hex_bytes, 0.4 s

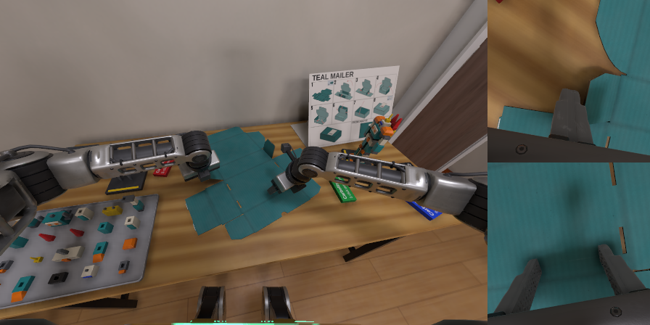R 126 485 325, -19 94 30, 84 0 54, 69. L -148 458 346, -17 94 29, 87 1 50, 0. Base. Head 0 48. Camera 1262, 0 74 67, 100 0 0

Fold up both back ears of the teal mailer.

8008008008008008005DE85497C71A800800800FFF800800800800800
